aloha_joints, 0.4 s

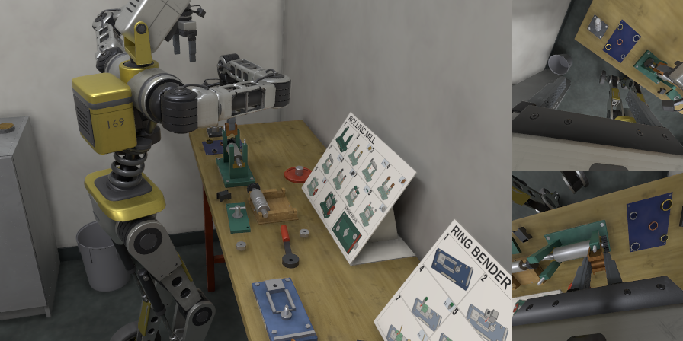R joints 88 -2 -90 86 -93 90 -72, 377 96 154, 0 0 -100, 35 94 0, 24. L joints 126 74 -95 112 -69 113 -138, 339 342 342, 0 0 -100, 0 -100 0, 110. Torso joints 441. Base. Camera -438 -1276 815, 49 74 -46, 83 -55 1
[2.193, 1.299, -1.655, 1.960, -1.200, 1.976, -2.409, 1.00, 1.528, -0.037, -1.565, 1.500, -1.615, 1.573, -1.249, 0.22, 0.441, 0.000, 0.000, 0.000]

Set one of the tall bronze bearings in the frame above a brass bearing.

[2.193, 1.299, -1.655, 1.961, -1.200, 1.976, -2.408, 1.00, 1.463, -0.043, -1.630, 1.482, -1.677, 1.509, -1.254, 0.18, 0.441, 0.000, 0.000, 0.000]
